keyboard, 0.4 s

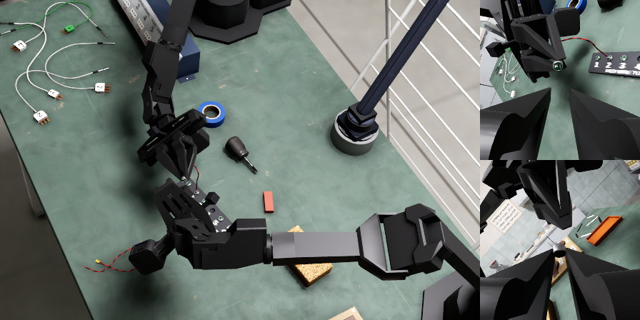R 11 1077 702, 32 -2 -95, -69 68 -25, 9. L 4 1058 647, -19 56 81, 60 71 -36, 15. Camera 1227, 9 82 57, 99 -10 0

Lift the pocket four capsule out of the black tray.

R> d4 r13 w34 i5 e1 l11 x4 L> a39 f57 s14 k32 q3 j4
